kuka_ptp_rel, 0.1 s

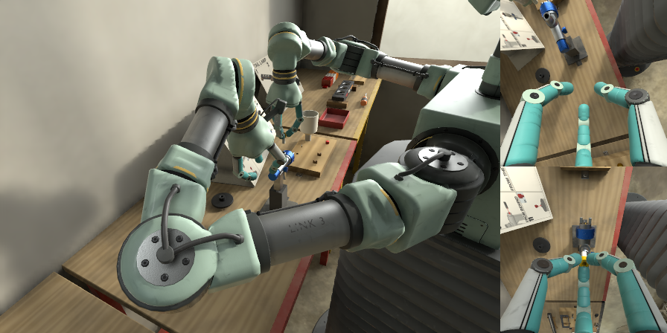R joints 95 5 -74 92 -135 136 50, 446 45 263, 0 -1 -100, -98 22 0, 9, tips 0 -12 145, 11 7 145, -11 7 145. L joints 90 67 -61 130 -102 108 -126, 361 236 283, 10 -38 -92, -93 -36 5, 35, tips 0 26 147, 22 -13 147, -22 -12 147. Torso joints 401. Base. Camera 4 616 644, 59 -57 -57, -72 -69 -6

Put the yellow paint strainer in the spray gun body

R: PTP_REL {A1 0.24, A2 0.09, A3 -0.31, A4 0.01, A5 0.62, A6 -0.56, A7 0.35}
R: GRIP(0.0)
L: GRIP(35.2)
